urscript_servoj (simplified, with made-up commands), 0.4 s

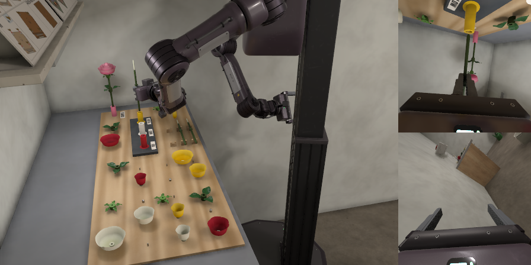R joints 37 13 -142 81 -79 14 -167, -102 -291 883, -82 -55 -18, -21 57 -79, 110. L joints 65 30 -123 93 43 -20 69, 552 -42 1048, 74 -65 -17, 66 75 0, 6. Torso joints 905. Base. Camera 71 1252 1552, 16 -87 -46, -99 -16 -4
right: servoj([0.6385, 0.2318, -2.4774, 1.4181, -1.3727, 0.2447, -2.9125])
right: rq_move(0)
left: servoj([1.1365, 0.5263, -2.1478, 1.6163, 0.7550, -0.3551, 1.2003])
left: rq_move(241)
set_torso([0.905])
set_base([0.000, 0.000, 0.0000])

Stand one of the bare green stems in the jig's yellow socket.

right: servoj([0.6409, 0.2341, -2.4765, 1.4241, -1.3734, 0.2435, -2.9100])
left: servoj([1.0673, 0.4696, -2.1651, 1.4918, 0.7995, -0.3114, 1.2189])
left: rq_move(255)
set_torso([0.904])
set_base([0.000, 0.000, 0.0002])
